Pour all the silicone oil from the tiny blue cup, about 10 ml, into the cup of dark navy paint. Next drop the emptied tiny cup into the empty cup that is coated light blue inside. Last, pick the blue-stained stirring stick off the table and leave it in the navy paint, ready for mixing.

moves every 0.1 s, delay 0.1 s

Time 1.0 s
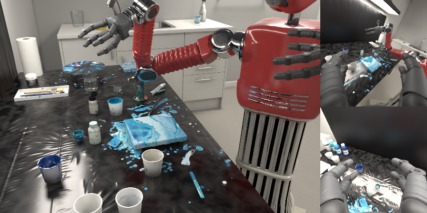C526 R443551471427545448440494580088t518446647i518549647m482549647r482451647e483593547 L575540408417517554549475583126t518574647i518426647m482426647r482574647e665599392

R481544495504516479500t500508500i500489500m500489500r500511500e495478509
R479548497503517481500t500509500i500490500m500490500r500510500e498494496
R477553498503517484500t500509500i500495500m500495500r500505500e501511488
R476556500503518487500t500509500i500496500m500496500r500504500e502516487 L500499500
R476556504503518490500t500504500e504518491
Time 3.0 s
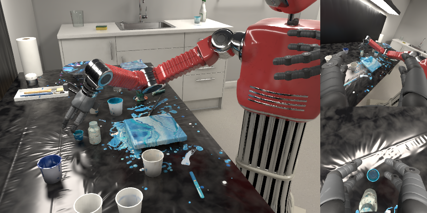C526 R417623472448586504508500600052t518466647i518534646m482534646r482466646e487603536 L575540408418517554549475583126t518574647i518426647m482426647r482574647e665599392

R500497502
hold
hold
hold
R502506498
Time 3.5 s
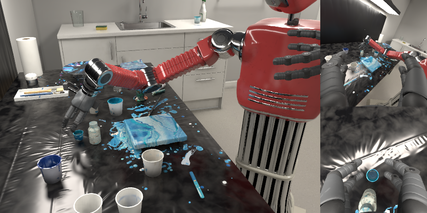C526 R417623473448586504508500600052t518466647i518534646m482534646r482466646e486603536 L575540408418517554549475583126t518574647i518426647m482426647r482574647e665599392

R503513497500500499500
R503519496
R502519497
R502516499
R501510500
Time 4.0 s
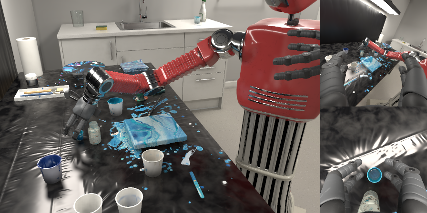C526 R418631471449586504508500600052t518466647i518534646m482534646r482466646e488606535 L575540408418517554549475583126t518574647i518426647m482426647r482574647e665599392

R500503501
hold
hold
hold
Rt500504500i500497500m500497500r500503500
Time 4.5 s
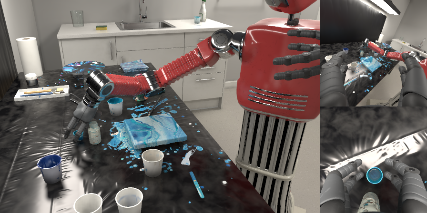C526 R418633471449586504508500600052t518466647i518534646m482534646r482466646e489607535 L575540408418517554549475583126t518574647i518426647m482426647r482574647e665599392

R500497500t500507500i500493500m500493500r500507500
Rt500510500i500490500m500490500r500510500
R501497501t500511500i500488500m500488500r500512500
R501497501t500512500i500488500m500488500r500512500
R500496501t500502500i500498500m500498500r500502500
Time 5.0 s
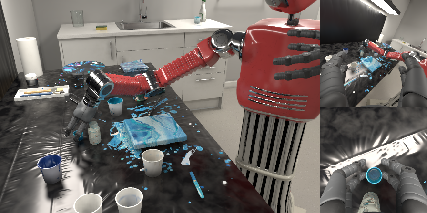C526 R418633471449586504508500600030t518478647i518523647m482524647r482477647e489607535 L575540408418517554549475583126t518574647i518426647m482426647r482574647e665599392

R500493500501499500500t500503498i500495498m500494498r500506498
R500490500t500502498i500496498m500493497r500508497
R500483499500498500500t500506498i500492498m500490497r500510497e496492501
R500476499499497500500
R500468498500496500500
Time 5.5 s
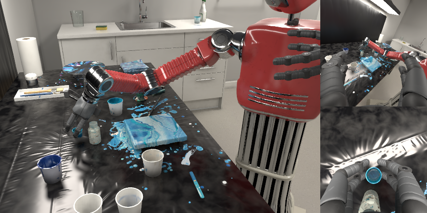C526 R418628470449586504506500600015t518484645i518515645m482522646r482478646e488605535 L575540408418517554549475583126t518574647i518426647m482426647r482574647e665599392

R500463496500496500500i500499500
R499461492500495500500
R497461487500493500500
R495464479500491500500
R494467472500490500500
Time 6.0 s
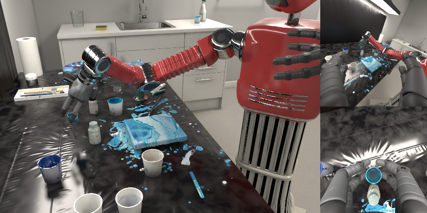C526 R417609466449586498496499600011t518486645i518513644m482522646r482478646e484598530 L575540408417517554549475583126t518574647i518426647m482426647r482574647e665599393

R495474464500487501500
R496480459500485501500e497483471
R498489459500483500500
R500495461501482500500
R501503464503481500500
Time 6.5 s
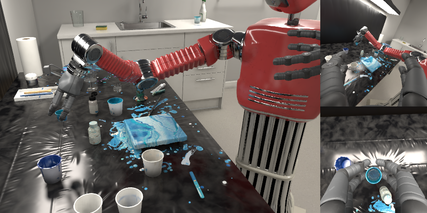C526 R415600446451586487471499596011t518486645i518513644m482522646r482478646e482590516 L575540408417517554549475583126t518574647i518426647m482426647r482574647e665599392

R501507467505482500500
R499511471507482500500
R499513475508482500500
R498514476509482500500
R498514477509483499500
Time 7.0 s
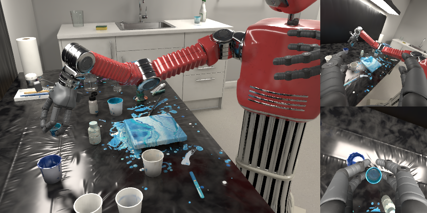C526 R415606430457588482442488581011t518486645i518513644m482522646r482478646e485585503 L575540408417517554549475583126t518574647i518426647m482426647r482574647e665599392

R498513477509483499500
R499512478509484500500
R499510481508486500500
R499508484506488500500
R499505490504492500500
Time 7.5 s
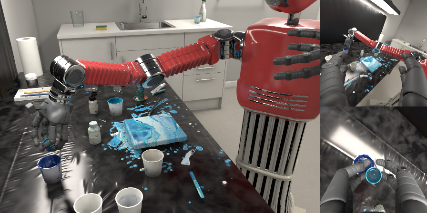C526 R415613419463592485422478559011t518486645i518513644m482522646r482478646e489577489 L575540408417517554549475583126t518574647i518426647m482426647r482574647e665599392

R500502495502496500500
hold
R501498500500499501500
hold
R500499501
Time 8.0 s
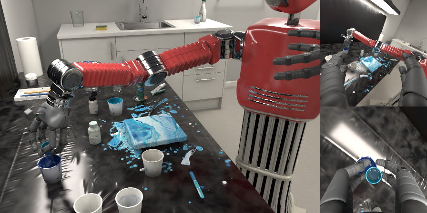C526 R415614416463592485419476554011t518486645i518513644m482522646r482478646e491573484 L575540408417517554549475583126t518574647i518426647m482426647r482574647e665599392

hold
hold
hold
hold
R501498500
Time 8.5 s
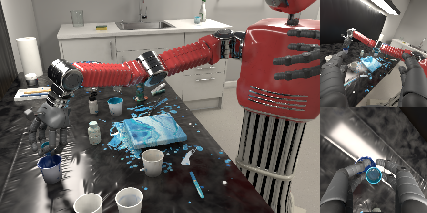C526 R414614417463592485419476554011t518486645i518513644m482522646r482478646e491574485 L575540408418517554549475583126t518574647i518426647m482426647r482574647e665599392

hold
R501498500
hold
hold
hold
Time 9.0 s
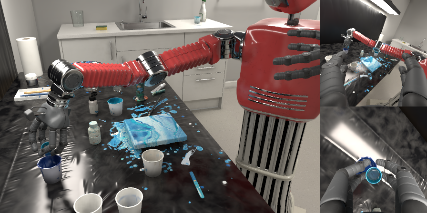C526 R415614416463592485419476554011t518486645i518513644m482522646r482478646e491574484 L575540408418517554549475583126t518574647i518426647m482426647r482574647e665599392

hold
hold
hold
hold
hold
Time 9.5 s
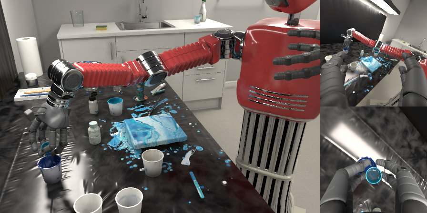C526 R415614416463592485419476554011t518486645i518513644m482522646r482478646e491574484 L575540408418517554549475583126t518574647i518426647m482426647r482574647e665599392

hold
hold
hold
hold
hold
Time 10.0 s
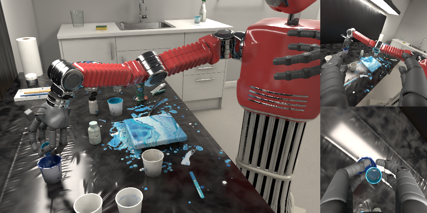C526 R415614416463592485419476554011t518486645i518513644m482522646r482478646e491574484 L575540408418517554549475583126t518574647i518426647m482426647r482574647e665599392

hold
hold
hold
hold
hold
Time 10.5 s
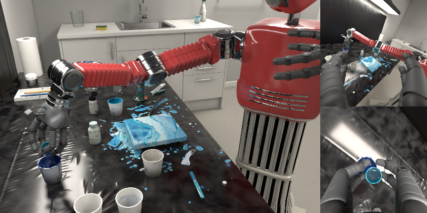C526 R415614416463592485419476554011t518486645i518513644m482522646r482478646e491574484 L575540408418517554549475583126t518574647i518426647m482426647r482574647e665599392

hold
hold
hold
hold
hold
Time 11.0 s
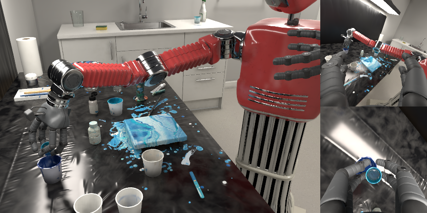C526 R415614416463592485419476554011t518486645i518513644m482522646r482478646e491574484 L575540408418517554549475583126t518574647i518426647m482426647r482574647e665599392

hold
hold
hold
hold
hold
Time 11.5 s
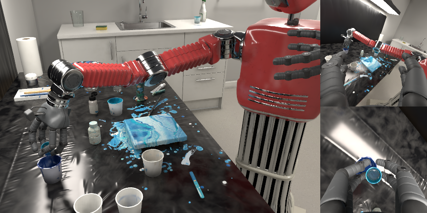C526 R415614416463592485419476554011t518486645i518513644m482522646r482478646e491574484 L575540408418517554549475583126t518574647i518426647m482426647r482574647e665599392

hold
hold
hold
hold
hold
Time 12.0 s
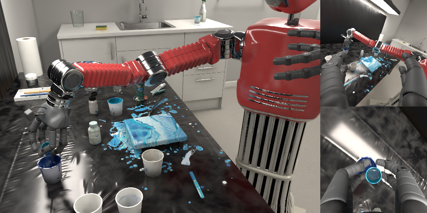C526 R415614416463592485419476554011t518486645i518513644m482522646r482478646e491574484 L575540408418517554549475583126t518574647i518426647m482426647r482574647e665599392

hold
hold
hold
hold
hold
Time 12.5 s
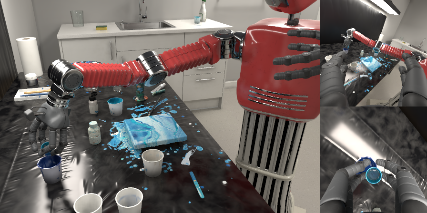C526 R415614416463592485419476554011t518486645i518513644m482522646r482478646e491574484 L575540408418517554549475583126t518574647i518426647m482426647r482574647e665599392

hold
hold
R500498500501497500500
R500498500502494501500
R500498499504489503500
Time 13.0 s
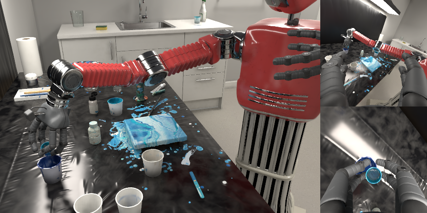C526 R414614416463592485418476551011t518486645i518513644m482522646r482478646e491573484 L575540408418517554549475583126t518574647i518426647m482426647r482574647e665599392

R499499500506486504500
R499498499507483504500
R500498499507482504500
R500498499507482504500
R499499499507483504500
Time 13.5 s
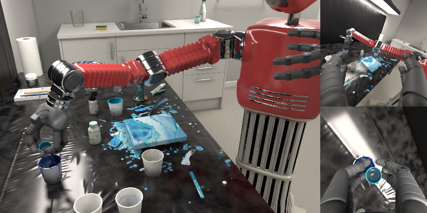C526 R414614415461591485409465524011t518486645i518513644m482522646r482478646e491573484 L575540408418517554549475583126t518574647i518426647m482426647r482574647e665599392

R500498498507483504500
R501499498507482504500
R501499499507482505500
R501500499507483507500
R501500499506484508500
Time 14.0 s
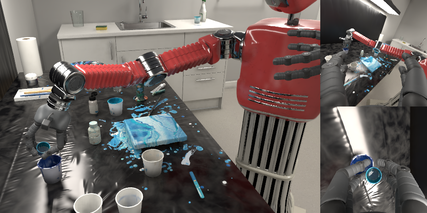C526 R414614414459590484410457491011t518486645i518513644m482522646r482478646e491574485 L575540408418517554549475583126t518574647i518426647m482426647r482574647e665599392

R501500499506484509500
R502500499506484510500e493512516
R503500499506485510500
R503501499506486511500
R502500499505486512500
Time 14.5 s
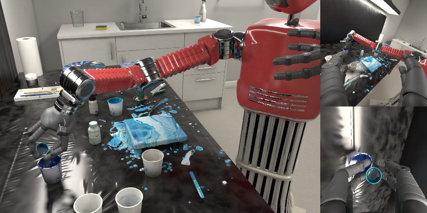C526 R414615413448583480426445462011t518486645i518513644m482522646r482478646e488581492 L575540408418517554549475583126t518574647i518426647m482426647r482574647e665599392

R503500499505487513500
R503499500504488515500
R504499500504489516500
R504499500504490516500
R503497500503492516500
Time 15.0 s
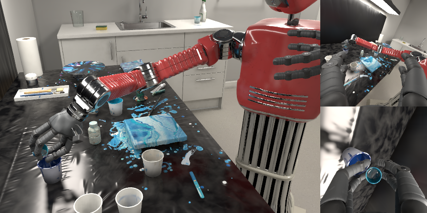C526 R415615412434570474452433443011t518486645i518513644m482522646r482478646e486587501 L575540408418517554549475583126t518574647i518426647m482426647r482574647e665599392

R504497500503493517500
R504496501503494518500
R504496501503494518500
R503495501502495518500
R503495500501496519500
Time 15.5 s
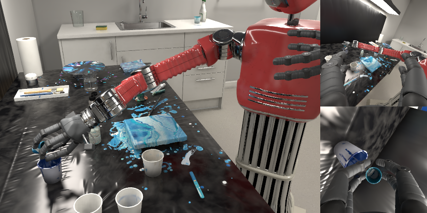C526 R417614412419549468481426436011t518486645i518513644m482522646r482478646e485592509 L575540408418517554549475583126t518574647i518426647m482426647r482574647e665599392

R503494501501497519500e500505509
R504494500501497519500t500501500i500499499m500490497r500511497
R503490501501498519500
R503489501501498519500t500501500i500499500m500490498
R502486501501499518500
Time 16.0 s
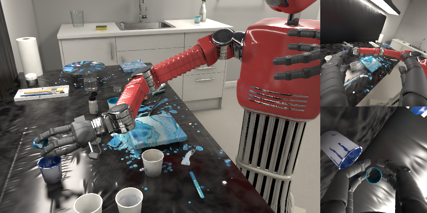C526 R418610412409520464509425434009t518487645i518512644m482522646r482478646e485595514 L575540408418517554549475583126t518574647i518426647m482426647r482574647e665599392

R502485501501499517500t500501500
R502487500500500512500i500499500m500489497
R501492501500500507500
R501496501500500503500
Rt500501500i500499500m500488497r500511497
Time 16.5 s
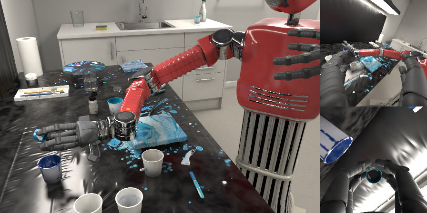C526 R418604412407500463526430434008t518488645i518511644m482522647r482478646e485597514 L575540408418517554549475583126t518574647i518426647m482426647r482574647e665599392

hold
hold
hold
Rr500512497
hold
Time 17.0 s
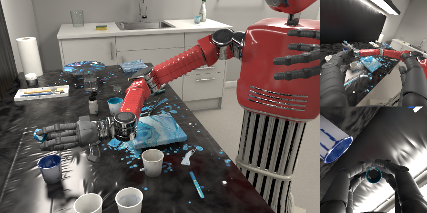C526 R418604412407500463526430434006t518489644i518511644m482521647r482478647e485597514 L575540408418517554549475583126t518574647i518426647m482426647r482574647e665599392

hold
hold
hold
hold
hold
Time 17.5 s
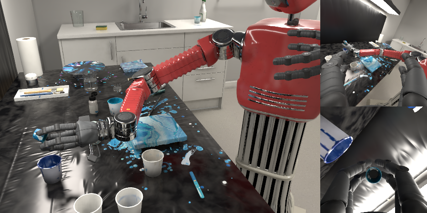C526 R418604412407500463526430434006t518489644i518510644m482521647r482478647e485597514 L575540408418517554549475583126t518574647i518426647m482426647r482574647e665599392

hold
hold
hold
hold
hold
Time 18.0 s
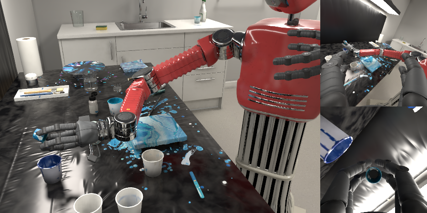C526 R418604412407500463526430434006t518489644i518510644m482521647r482478647e485597514 L575540408418517554549475583126t518574647i518426647m482426647r482574647e665599392

hold
hold
hold
hold
hold
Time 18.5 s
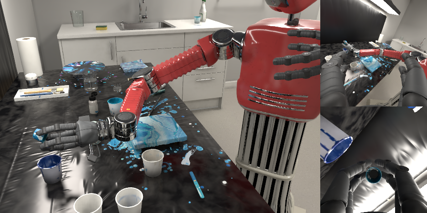C526 R418604412407500463526430434006t518489644i518510644m482521647r482478647e485597514 L575540408418517554549475583126t518574647i518426647m482426647r482574647e665599392

hold
hold
hold
hold
hold
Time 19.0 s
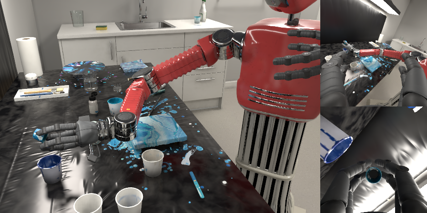C526 R418604412407500463526430434006t518489644i518510644m482521647r482478647e485597514 L575540408418517554549475583126t518574647i518426647m482426647r482574647e665599392

hold
hold
hold
hold
hold
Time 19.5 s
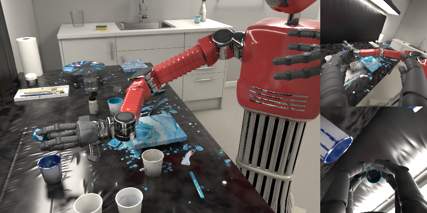C526 R418604412407500463526430434006t518489644i518510644m482521647r482478647e485597514 L575540408418517554549475583126t518574647i518426647m482426647r482574647e665599392

hold
hold
hold
hold
hold
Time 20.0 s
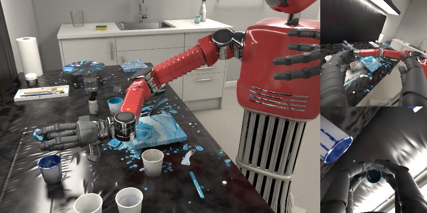C526 R418604412407500463526430434006t518489644i518510644m482521647r482478647e485597514 L575540408418517554549475583126t518574647i518426647m482426647r482574647e665599392

R501497500497501499500
R501495500494503497500
R501493499490507493500
R501492499485509490500
R501489499480512487500e506500478
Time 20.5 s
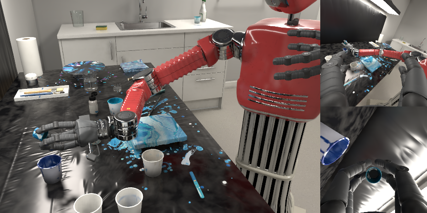C526 R418603412405503469517422440006t518489644i518510644m482521647r482478647e486597512 L575540408418517554549475583126t518574647i518426647m482426647r482574647e665599392

R501488501477513485500
R503487509479511485500
R505490520482508486500
R508493535487503488500
R510495547492498490500
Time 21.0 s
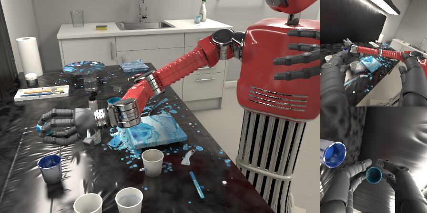C526 R420599417403519483486406470006t518489644i518510644m482521647r482478647e488598506 L575540408418517554549475583126t518574647i518426647m482426647r482574647e665599392

R513496559496494492500e485491571
R514497566497492493500e487480583
R515498565498492494500e492469583
R515498563498493493500
R515498558495497492500
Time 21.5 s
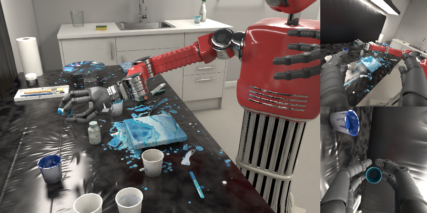C526 R426598446409530471477406474006t518489644i518510644m482521647r482478647e482591541 L575540408418517554550475583126t518574647i518426647m482426647r482574647e665599392

R514499553492501490500
R513501545487507487500
R511502540484513485500
R510502535482517484500
R509503533481520483500
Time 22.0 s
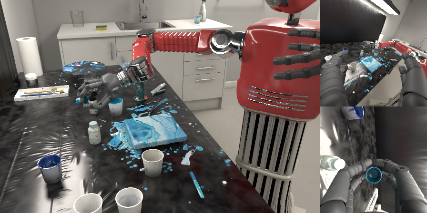C526 R432600470414543472456410497006t518489644i518510644m482521647r482478647e484566567 L575540408418516554550475583126t518574647i518426647m482426647r482574647e665599392

R509503533480521483500
R509503533479521483500
R508503534479520483500e516462519
R508503535479520483500e519465520
R508504536479521482500
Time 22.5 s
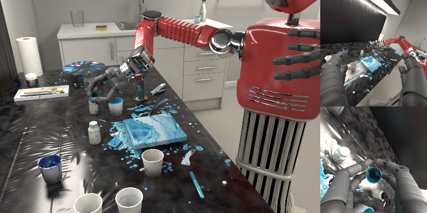C526 R437602487422560483439435545006t518489644i518510644m482521647r482478647e489548576 L575540408418517554549475583126t518574647i518426647m482426647r482574647e665599392

R508505536480520483500
R509506537480520483500
R509506537481519483500
R509508536483517485500
R508509536484515487500
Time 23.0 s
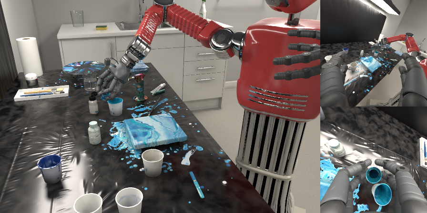C526 R441606506437576483448475581006t518489644i518510644m482521647r482478647e502533587 L575540408418517554549475583126t518574647i518426647m482426647r482574647e665599393

R509512534488511490500
R508512532491507493500
R508512528494504495500
R506509523495503497500
R505507515497502498500
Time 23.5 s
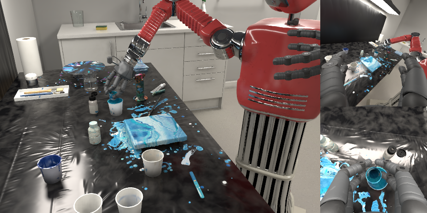C526 R445613522446581478459497591006t518489644i518510644m482521647r482478647e514526596 L575540408418517554549475583126t518574647i518426647m482426647r482574647e665599393

R503504509
R501501504500500499500
hold
R500499501
hold
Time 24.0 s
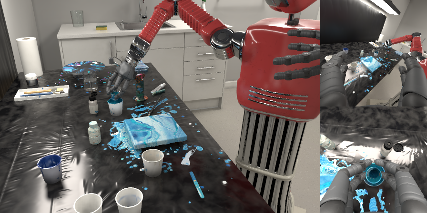C526 R446615525447582477460500592006t518489644i518510644m482521647r482478647e517525598 L575540408418517554549475583126t518574647i518426647m482426647r482574647e665599392

hold
hold
Rt500498501i500502501m500490498r500510498
Rt500485506i500515506m500504503r500496503
Rt500463508i500538508m500524505r500473505
